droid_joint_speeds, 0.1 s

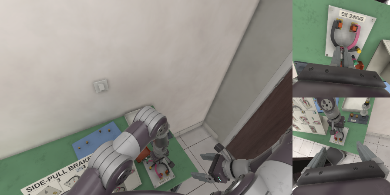R joints 53 0 49 124 63 44 15, 266 -234 254, 36 55 -75, 79 -61 -8, 94. L joints -40 66 7 95 0 12 68, 365 -68 48, 0 0 -100, -46 89 0, 11. Torso joints 829. Base. Camera 24 -2 909, 72 1 -70, 1 -100 0

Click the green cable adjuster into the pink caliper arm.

[0.00, 0.00, 0.00, 0.00, 0.00, 0.00, 0.00, 0.00, 0.00, 0.00, 0.00, 0.01, 0.00, -0.02, 0.00, 0.72, 0.000, 0.000, 0.000, 0.00]
